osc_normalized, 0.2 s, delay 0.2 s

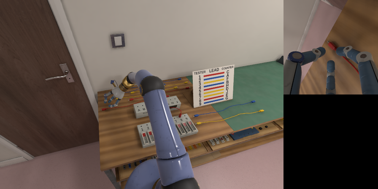R 651 197 859, 0 71 -70, -1 -70 -71, 26, tips 0 -21 147, 19 11 146, -18 11 146. Base. Head -15 44. Camera 20 130 1509, 70 -19 -69, -26 -97 0

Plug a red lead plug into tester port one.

[-0.010, 0.036, -0.024, 0.000, 0.000, 0.000, 0.63, 0.000, 0.000, 0.000, 0.000, 0.000, 0.000, 0.000, 0.000, 0.000, 0.000, 0.000, 0.000, 0.000, 0.000]
